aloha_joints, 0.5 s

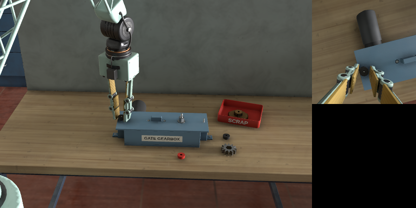R joints 33 32 123 0 25 169, 551 -342 101, 0 0 -100, -38 -92 0, 33. Torso joints 150. Base. Camera -731 -521 884, 87 3 -50, 4 -100 1
[0.580, 0.557, 2.146, -0.005, 0.436, 2.958, 0.19, 0.150, 0.000, 0.000, 0.000]

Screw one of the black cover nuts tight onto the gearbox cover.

[0.581, 0.557, 2.147, -0.002, 0.434, 2.397, 0.19, 0.150, 0.000, 0.000, 0.000]
